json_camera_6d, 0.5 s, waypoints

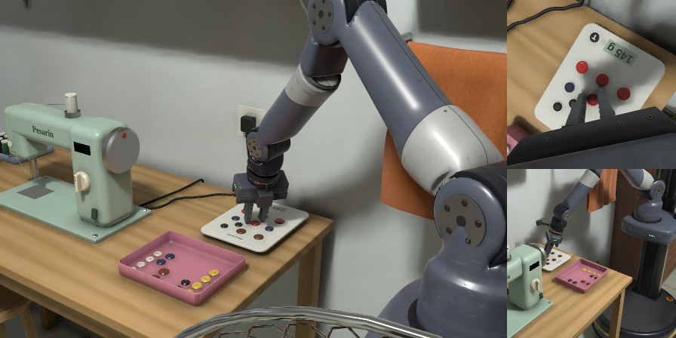R 3 108 1262, -12 73 67, 96 -9 26, 23. Camera 600, 2 -93 -37
{"arm": {"position": [0.003, 0.108, 1.262], "rotation": [-0.248, -0.677, 0.693, 0.961, -0.085, 0.262], "gripper": 0.023}}

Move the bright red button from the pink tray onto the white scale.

{"arm": {"position": [0.003, 0.108, 1.263], "rotation": [-0.248, -0.677, 0.693, 0.961, -0.085, 0.262], "gripper": 0.038}}
